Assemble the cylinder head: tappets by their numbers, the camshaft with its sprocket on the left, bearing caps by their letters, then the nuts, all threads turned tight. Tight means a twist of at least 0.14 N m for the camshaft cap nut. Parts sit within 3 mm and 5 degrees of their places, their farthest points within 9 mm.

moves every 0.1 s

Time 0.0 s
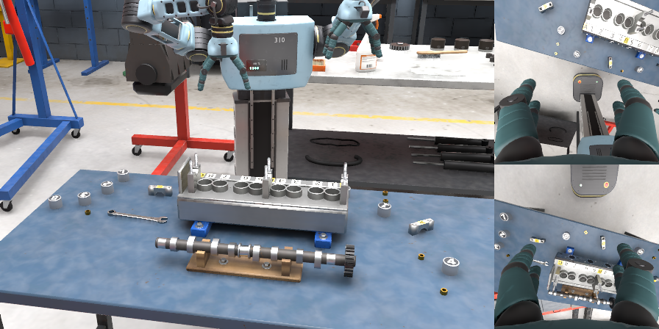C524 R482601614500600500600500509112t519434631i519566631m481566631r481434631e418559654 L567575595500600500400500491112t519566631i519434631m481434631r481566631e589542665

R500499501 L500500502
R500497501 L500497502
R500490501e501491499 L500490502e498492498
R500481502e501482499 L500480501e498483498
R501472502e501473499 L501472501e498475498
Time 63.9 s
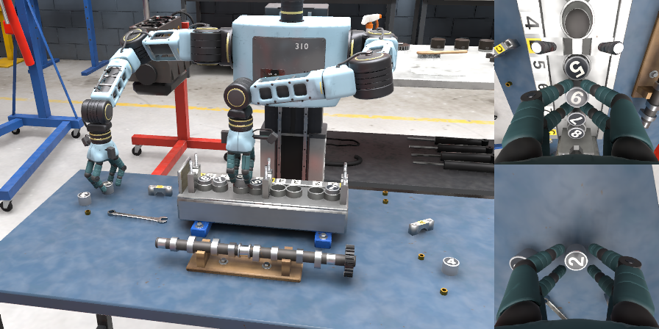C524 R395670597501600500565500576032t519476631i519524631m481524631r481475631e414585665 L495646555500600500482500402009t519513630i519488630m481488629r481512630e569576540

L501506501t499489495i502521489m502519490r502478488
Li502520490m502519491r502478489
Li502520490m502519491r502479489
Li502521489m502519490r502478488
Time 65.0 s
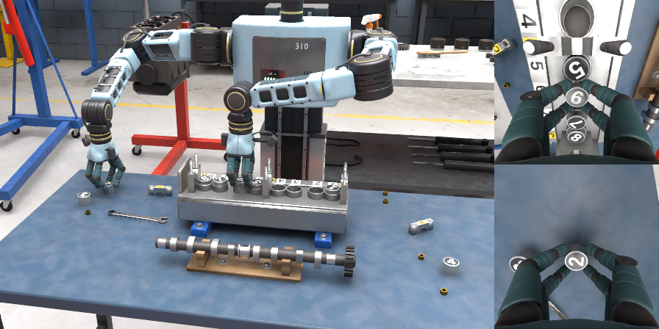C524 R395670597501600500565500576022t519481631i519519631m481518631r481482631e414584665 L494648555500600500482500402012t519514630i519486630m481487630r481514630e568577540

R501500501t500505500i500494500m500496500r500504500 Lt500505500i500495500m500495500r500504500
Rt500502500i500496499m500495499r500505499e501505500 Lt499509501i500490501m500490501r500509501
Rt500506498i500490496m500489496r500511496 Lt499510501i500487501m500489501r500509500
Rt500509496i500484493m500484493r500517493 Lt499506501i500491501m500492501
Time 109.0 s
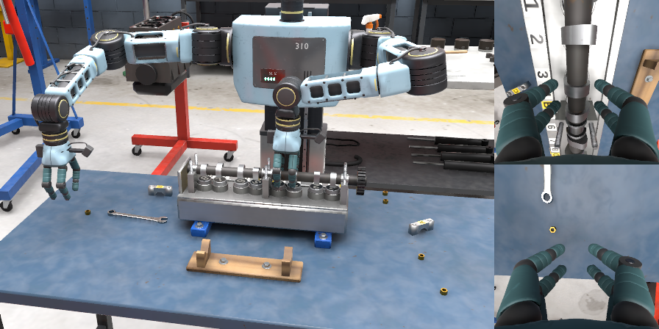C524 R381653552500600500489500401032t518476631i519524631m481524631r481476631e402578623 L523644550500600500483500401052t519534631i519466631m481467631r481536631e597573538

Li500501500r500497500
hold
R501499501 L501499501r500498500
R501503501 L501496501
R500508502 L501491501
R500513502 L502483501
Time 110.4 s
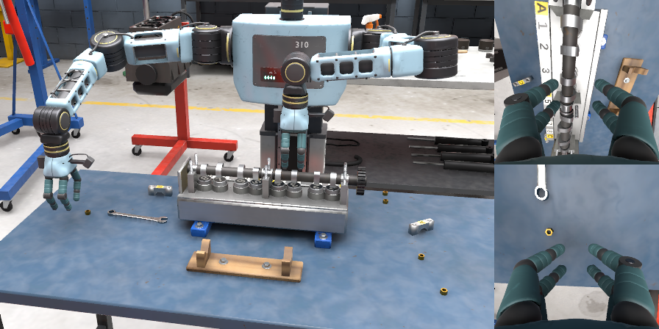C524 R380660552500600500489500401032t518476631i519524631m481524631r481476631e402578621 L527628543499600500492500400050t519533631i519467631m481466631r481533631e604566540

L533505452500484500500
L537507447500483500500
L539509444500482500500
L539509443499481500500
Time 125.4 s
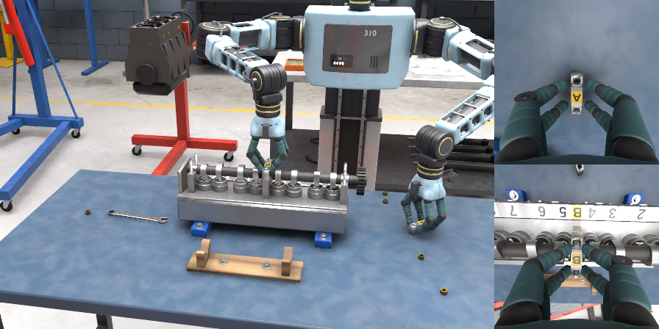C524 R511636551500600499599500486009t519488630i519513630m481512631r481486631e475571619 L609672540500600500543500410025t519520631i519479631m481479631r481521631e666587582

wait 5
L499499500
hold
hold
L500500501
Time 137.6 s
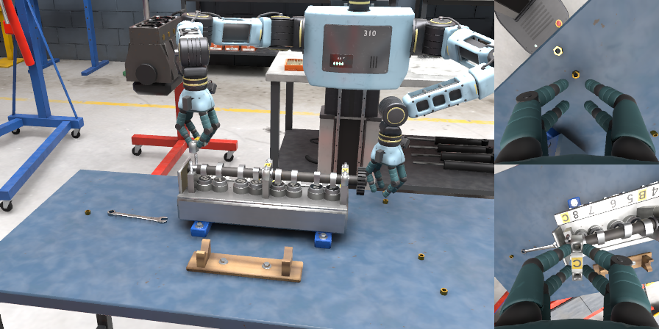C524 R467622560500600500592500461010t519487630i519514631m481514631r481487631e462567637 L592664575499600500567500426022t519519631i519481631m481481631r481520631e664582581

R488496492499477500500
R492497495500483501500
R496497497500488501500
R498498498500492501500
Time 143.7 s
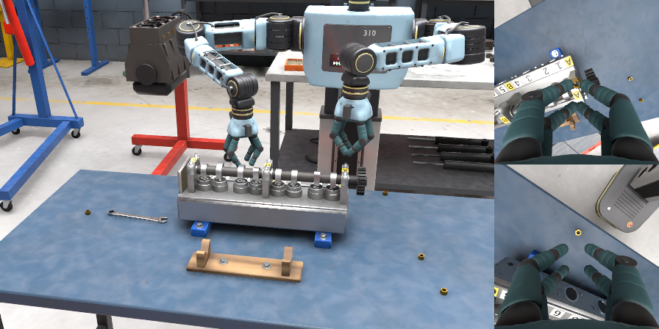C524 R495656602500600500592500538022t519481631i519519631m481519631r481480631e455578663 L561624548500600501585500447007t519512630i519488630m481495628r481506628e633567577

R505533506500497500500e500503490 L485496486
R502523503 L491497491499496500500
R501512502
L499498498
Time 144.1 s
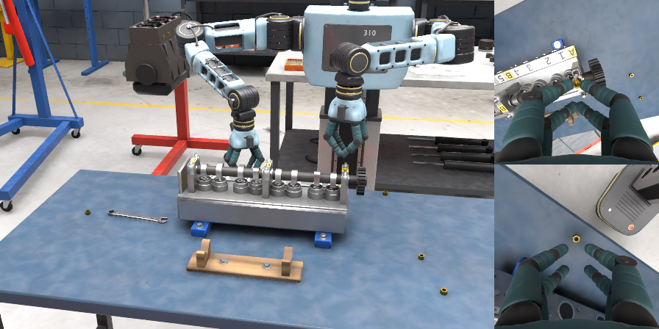C524 R496664603500600500592500540022t519481631i519519631m481519631r481480631e456579661 L557623545500600500587500451007t519512630i519488630m481495628r481506628e627567578

hold
hold
hold
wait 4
R501505500 L502503502
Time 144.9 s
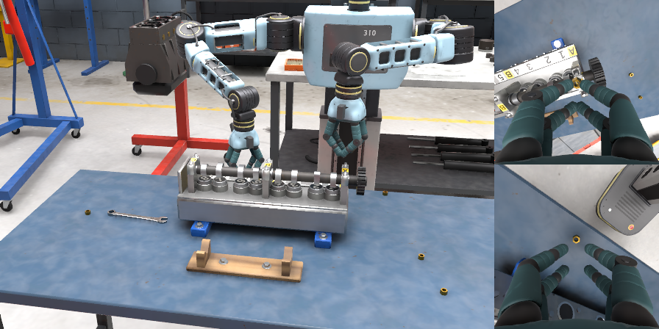C524 R496664603500600500592500540022t519481631i519519631m481519631r481480631e456579661 L557623545500600500587500451007t519512630i519488630m481495628r481506628e626567578

R501510500500501500500 L502507502
R501515500 L502511502
R501516500500502500500 L501512501
R501516500 L501512501
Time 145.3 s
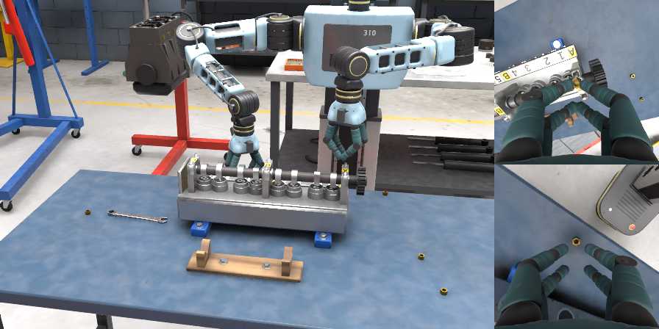C524 R496668603500600500592500539022t519481631i519519631m481519631r481480631e456580659 L557626545500600500587500451007t519512630i519488630m481495628r481506628e627568578

R501515500 L501511501
R501514501 L501511501
R501512501 L502510501
R501509501 L502509501
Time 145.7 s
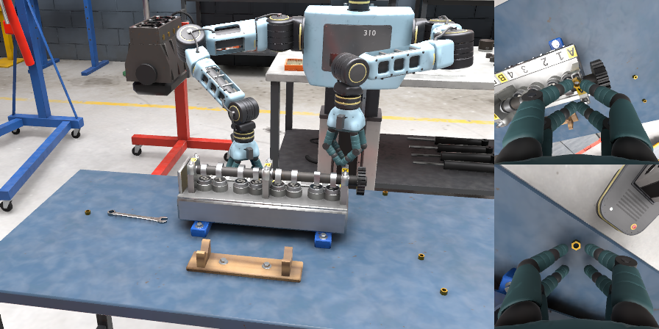C524 R496673602500600500592500538022t519481631i519519631m481519631r481480631e456581657 L557630545500600500587500451007t519512630i519488630m481495628r481506628e627570578

R501506501 L501508501
L501506501
R501501501
hold
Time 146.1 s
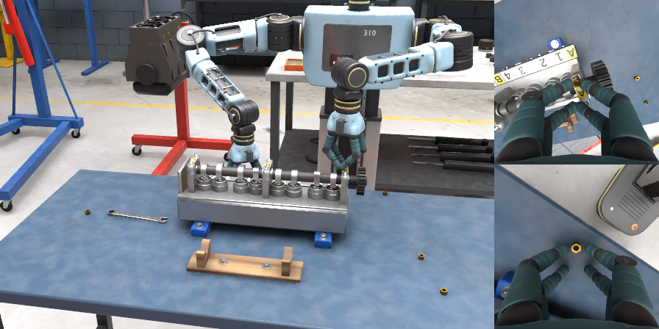C524 R496674602500600500592500538022t519481631i519519631m481519631r481480631e456582656 L557632545500600500587500451007t519512630i519488630m481495628r481506628e626571578

hold
R501501500t500505500i500495500m500495500r500505500
hold
Rt500505500r500505500
Rt500505500i500495500m500495500r500506500
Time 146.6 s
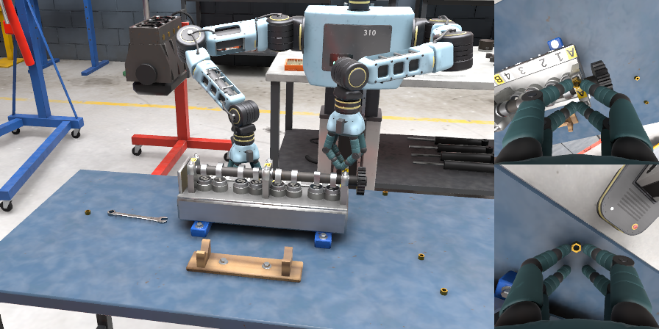C524 R496674602500600500592500538015t519485631i519516631m481516631r481483631e456582656 L557632545500600500587500451007t519512630i519488630m481495628r481506628e626571578

Rt500501500i500499500m500499500r500501500
Rt500506497i500490496m500490496r500510496
Rt500512495i500481492m500483492r500517492
R501501501t500515493i500476488m500478489r500523488
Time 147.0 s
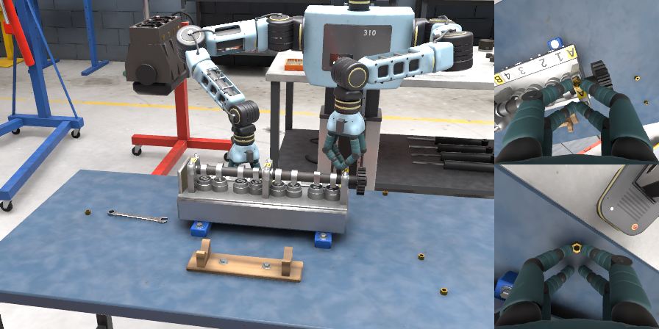C524 R496674602500600500592500538009t519488630i519513630m481507628r481492629e456582656 L557632545500600500587500451007t519511630i519488630m481495628r481506628e626571578

Rr500517492 L501501501499501501500t500487495i500520490m500514492r500485492
Rt500514494r500515492 L500501502499507501500t500489496i500518492m500512494r500488494
L499500503498516502500t500490496i500516493m500510495r500489495
L498499505494534506500t500491497i500515494m500509496r500491496
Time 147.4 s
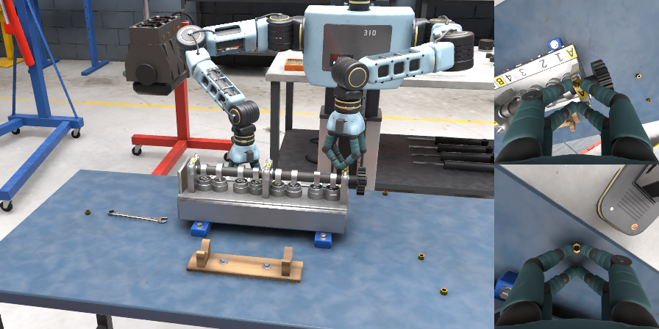C524 R496674602500600500592500538007t519489630i519512630m481505628r481494628e456582656 L557632545499600499584500446007t519512630i519488630m481495628r481506628e627571578

L497498508489552511500i500514494m500508496
L498498510487565517500t500492497i500513495r500492496
L500497512489571521500m500507497
L502498511494573518500i500512495r500493497
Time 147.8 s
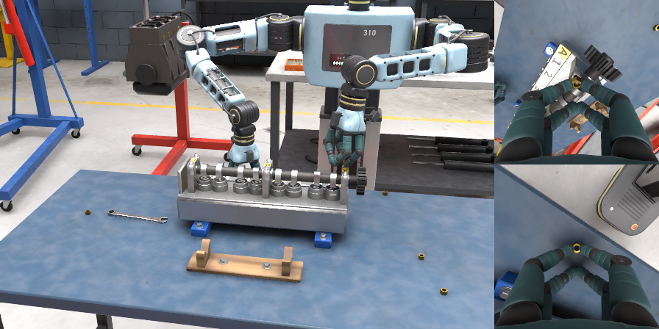C524 R496674602500600500592500538007t519489630i519512630m481505628r481494628e456582656 L555631547485599493547501412008t519512630i519488630m481495628r481506629e637572576

L503499511497574513500t500493497
L503500510499574507500
L504500509500575503500m500507497
L506500508500575502500
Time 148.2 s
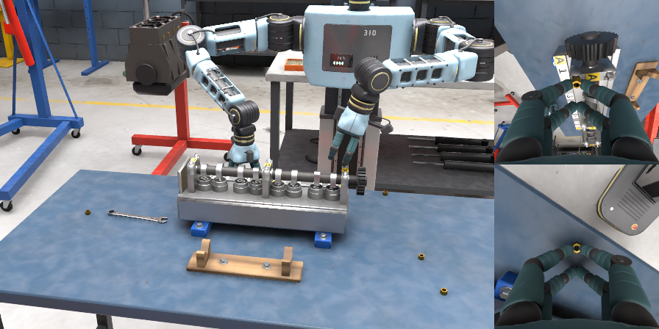C524 R496674602500600500592500538007t519489630i519512630m481505628r481494628e456582656 L556630551474596511460500408008t519512630i519488630m481495629r481507629e640577576

L507500508500575501500
L509500506500575501500
L509500505500575500500
L510500503500574500500
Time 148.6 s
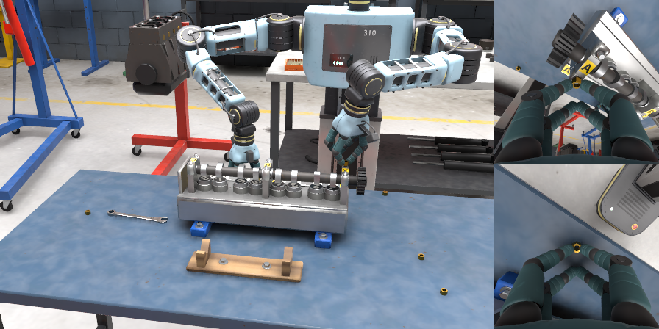C524 R496674602500600500592500538007t519489630i519512630m481505628r481494628e456582656 L558631553490596527406500465008t519512630i519488630m481495629r481507629e630578577

L510500502500574500500
L510500499500574500500
L510500498500574500500
L509500496500575500500
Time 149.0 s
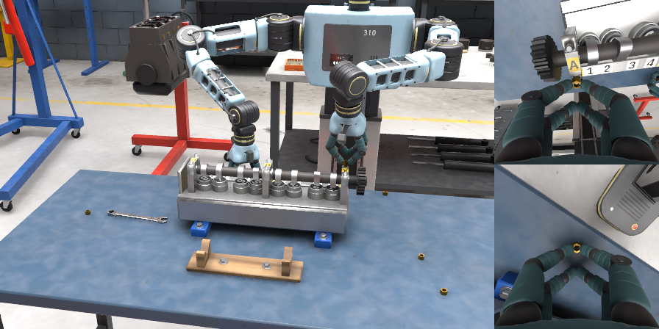C524 R496674602500600500592500538007t519489630i519512630m481505628r481494628e456582656 L561631553510596527406500534008t519512630i519488630m481495629r481507629e620576579

L508500495500575499500
L506500493500574499500
L505500493500574499500
L503500492500574500500
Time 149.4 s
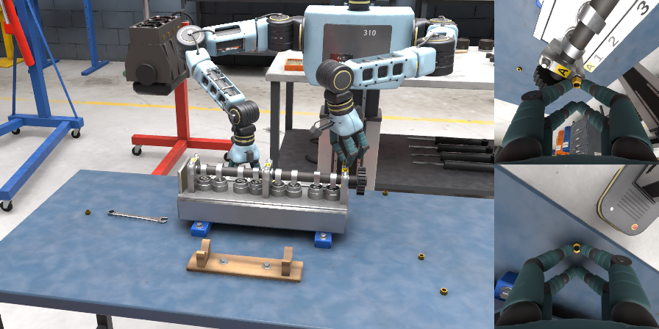C524 R496674602500600500592500538007t519489630i519512630m481505628r481494628e456582656 L564631551528596509469500595008t519512630i519488630m481495629r481507629e617574580

L502500492500574500500
L500500492500574500500
L498499493500572499500
L497500494500563499500
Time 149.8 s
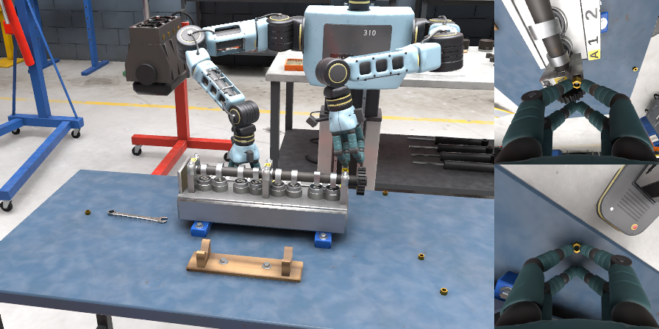C524 R496674602500600500592500538007t519489630i519512630m481505628r481494628e456582656 L563630547526596486547500588008t519512630i519488630m481495629r481507629e622571579

L497500496500550499500
L499500498500532500500
hold
hold
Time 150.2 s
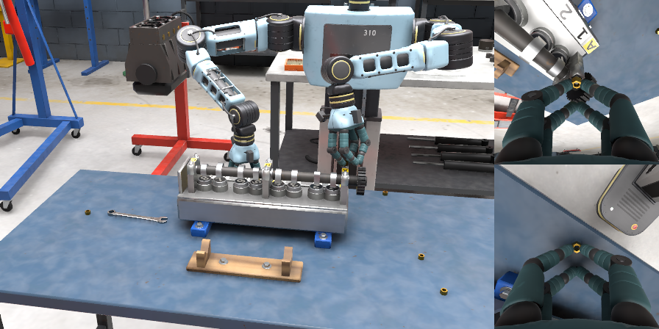C524 R496674602500600500592500538007t519489630i519512630m481505628r481494628e456582656 L562631546518595476579500561008t519512630i519488630m481495629r481507629e626570578

hold
hold
hold
R500497501 L502499502500487500500t500497499i500506498m500503499r500497499
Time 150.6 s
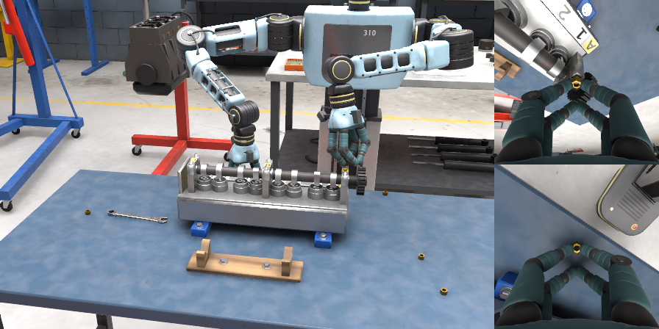C524 R496674602500600500592500538007t519489630i519512630m481505628r481494628e456582656 L562631546517595476581500559008t519512630i519488630m481495629r481507629e627570578

R500493501 L503499503500473500500t500501500i500501500m500499500r500499500
R501485501 L505499505500454500500t500502500i500498500m500498500r500502500
R501477501 L505498507500440500500t500504500i500496500m500496500r500504500
R501467500 L505498509500431500500i500496500r500504500
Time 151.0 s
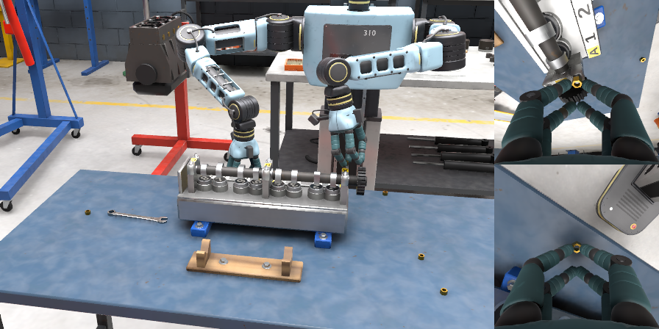C524 R496670602500600500592500538007t519489630i519512630m481505628r481494628e456581658 L563630547527596487544500590014t519515630i519485631m481492629r481509629e622571579

R499458498 L503498511500426500500m500497500
R497450494500499500500 L502499511500425500500t500501500i500499500
R494444490 L500499510500424500500i500499500m500494501r500505501
R490442484500498500500 L498500509500424499500t500501500i500499500m500493501r500506501
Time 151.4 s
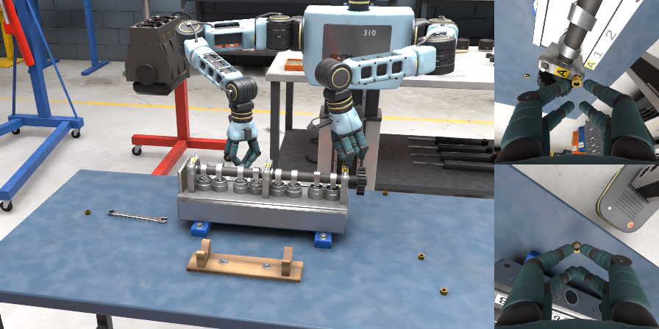C524 R494655600500600499592500539007t519489630i519512630m481505628r481494628e455578662 L563630551527596511464500593018t519517630i519483631m481488630r481513630e617574580

R485443478500497500500 L496500508500424499500t500501500m500493501r500506501
R479446469500496500500 L495500507500424499500t500501501i500499500m500495501r500504501
R475449462500496500500e503486481 L494499506500424500500t500501501
R471455456500496500500e504485473 L494500504500424500500r500502501
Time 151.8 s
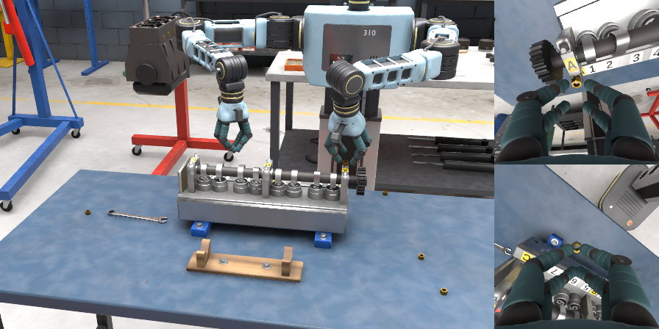C524 R487638591501600500591500543007t519489630i519512630m481505628r481494628e455575661 L561630553511596527407500537020t519518631i519482631m481482631r481517631e619576580

R468460452500496501500 L493499502500424501500
R467467451500495501500 L493499501501424501500
R467472451500495501500 L493499499501424501500e536501493
R469478454499495501500 L493499497501424500500
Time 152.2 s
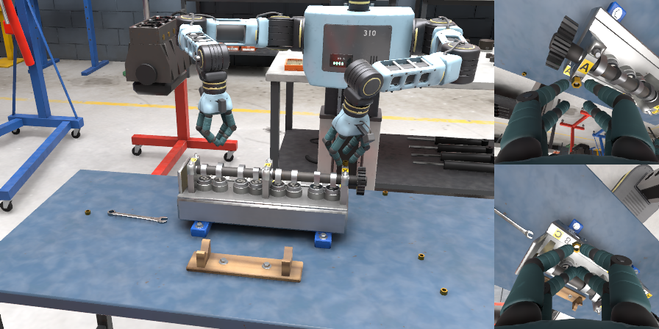C524 R477628575501600501588499547007t519489630i519512630m481505628r481494628e457571651 L558630553487596526410500457020t519518631i519482631m481482631r481518631e630578577

R472482459499496501500 L494499496501424500500
R477487466499497501500 L496499495501424501500
R482491474499497501500 L498498494501424501500
R488494482 L500498493501424501500
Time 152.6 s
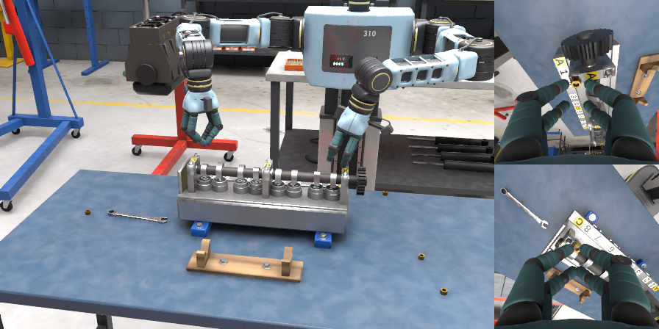C524 R469624564501600500586499551007t519489630i519512630m481505628r481494628e460569642 L556630550472596508470500405020t519518631i519482631m481482631r481518631e641576576

R492495489 L501499493501424501500
R496496494 L502500493501424501500
L503500493500424501500
L505500494500423501500
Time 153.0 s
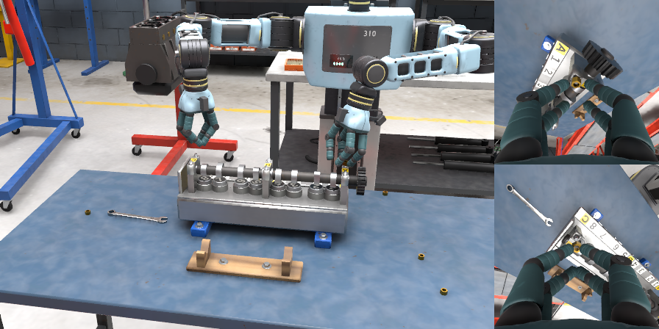C524 R467623562500600500586500551007t519489630i519512630m481505628r481494628e462569639 L556630547475596485550500413020t519518631i519482631m481482631r481518631e644572577

L507501495500425501500
L507500496500435501500
L507500498500448500500
R501499501 L505499499500467500500
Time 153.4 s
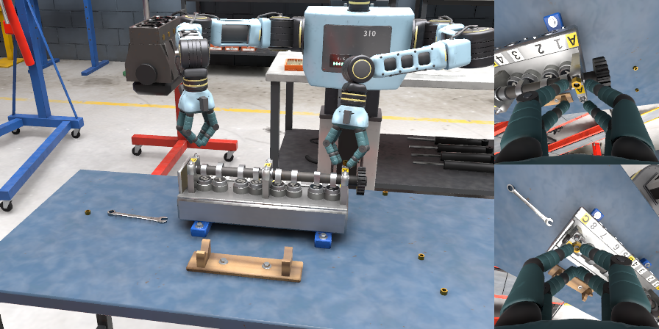C524 R467623562500600499586500551007t519489630i519512630m481505628r481494628e462569639 L558631545490596472593500464020t519518631i519482631m481482631r481518631e639569577

L503500500500482500500
hold
hold
hold
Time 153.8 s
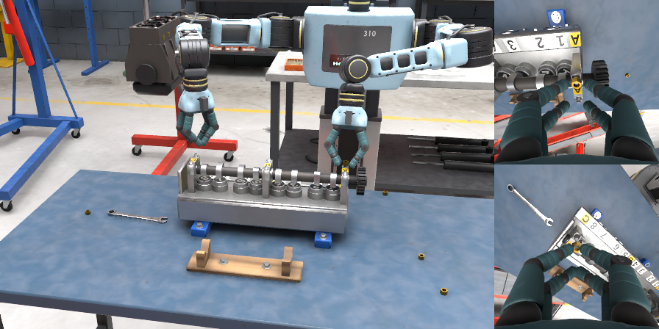C524 R467623562500600499586500551007t519489630i519512630m481505628r481494628e462569639 L559631545492596471597500474020t519518631i519482631m481482631r481518631e637568577

hold
L501499501500504500500t500495500i500504500m500504500r500495500
R501499501500499500500 L500499501500509500500
L499499502500519500500t500495500i500504500r500495500
L498500503500530500500t500496500i500504500m500504500r500496500
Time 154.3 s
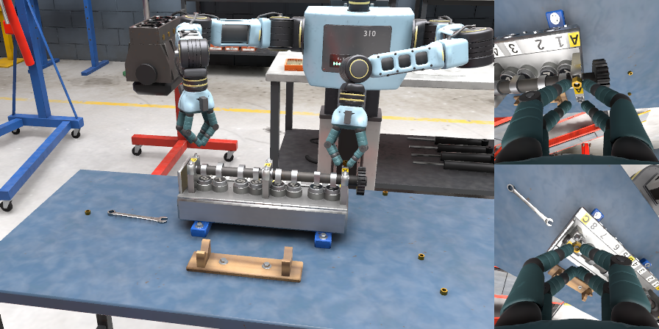C524 R467623562500600500586500552007t519489630i519512630m481505628r481494628e462569639 L558631545490596472594500466013t519514631i519485631m481485631r481514631e638569577

R502499501500500500500 L497500504500546500500t500498499i500503499m500502499r500497499
L496500505500559501500t500495498i500507498m500507498r500493497
L496499507499569501500t500492496i500511495m500510496r500489495
L497499508499573501500i500511495m500510496
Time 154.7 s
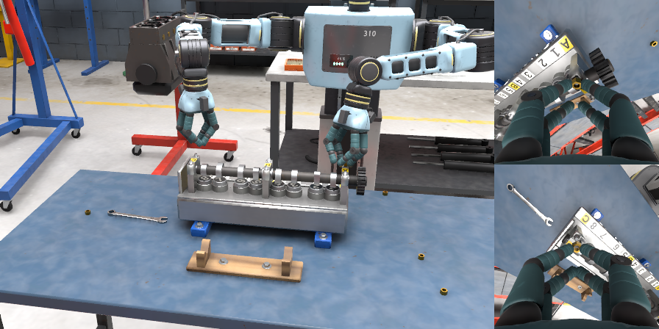C524 R467623562500600500586500552007t519489630i519512630m481505628r481494628e462569639 L556631547477596482562500421009t519513631i519487631m481491629r481508629e643571576

L499499509499575501500t500491497i500512495m500508497r500492497
L500499509499575501500
L502499509500576501500m500505498
R501499501 L503499509500576501500
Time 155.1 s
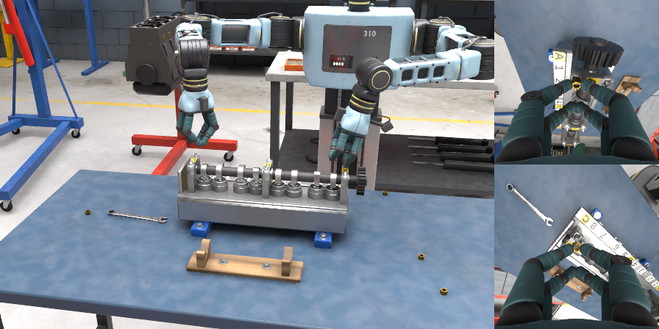C524 R467623562500600500586500552007t519489630i519512630m481505628r481494628e462569639 L556631550471596504486500401008t519512631i519487630m481493628r481505628e643576576

L505499509500576501500
L506499508499576501500
L508499507499576501500
L509499506499575500500
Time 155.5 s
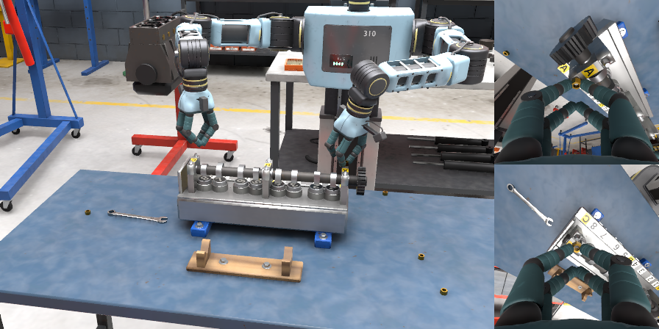C524 R467623562500600500586500551007t519489630i519512630m481505628r481494628e462569639 L557631552483595525418500443008t519512631i519487631m481493628r481505628e634578577

L510499504500575500500
L510499502500575500500
L510499500500576500500
L510499499500576500500
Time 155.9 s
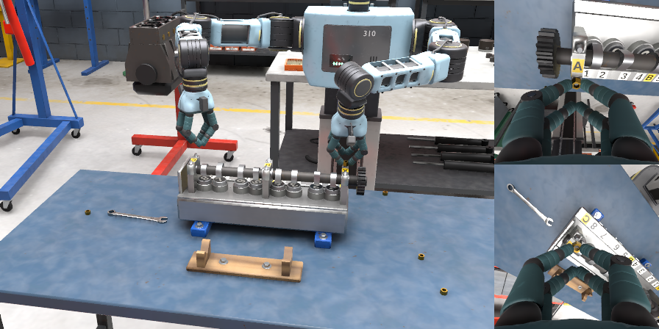C524 R467623562500600500586500552007t519489630i519512630m481505628r481494628e462569639 L560631553503595530401500511008t519512631i519487630m481493628r481505628e622577579

L509499497499576500500
L508499496499575500500
L507499494500575500500
L506499493500575500500
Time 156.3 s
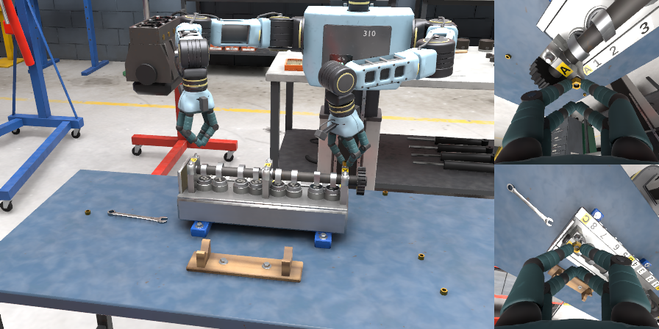C524 R467623562500600500586500552007t519489630i519512630m481505628r481494628e462569639 L563631552524596518440500580008t519512631i519487630m481493628r481505628e617575580

L504499493500575500500
L502499492500575500500
L500499492500575500500
L498499493500573500500
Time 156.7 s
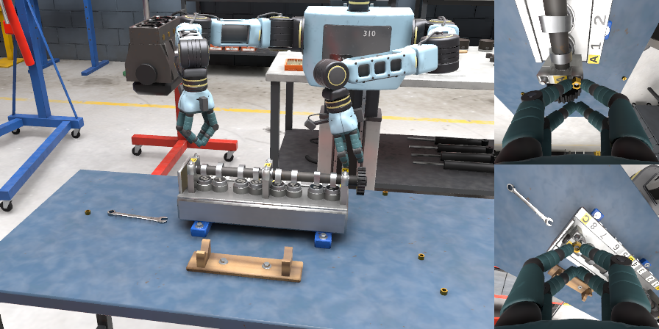C524 R467623562500600500586500552007t519489630i519512630m481505628r481494628e462569639 L563631548528596492527500596008t519512631i519487630m481493628r481505628e620572579

L498499494500564500500
L498499496500551500500
L499499498500533500500
hold
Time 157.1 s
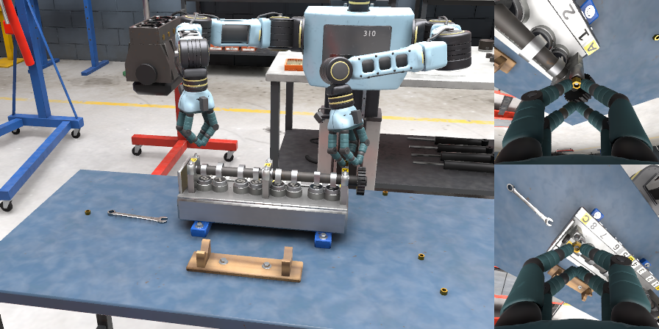C524 R467623562500600500586500552007t519489630i519512630m481505628r481494628e462569639 L562631546519595477578500563008t519512631i519487630m481493628r481505628e626570578

hold
hold
hold
hold
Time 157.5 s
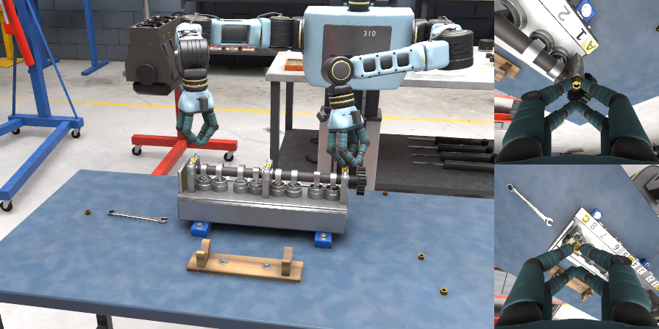C524 R467623562500600500586500552007t519489630i519512630m481505628r481494628e462569639 L562631546518595476581500558008t519512631i519487630m481493628r481505628e627570578

R502503501e501497499 L502499502500487500500t500496499i500506498m500503499r500497499
R502507501 L504498503500473500500t500501500i500501500m500501500r500501500
R502510501 L505498505500454500500t500502500i500498500m500498500r500502500
R501511501 L505498507500440500500t500504500i500496500m500496500r500504500
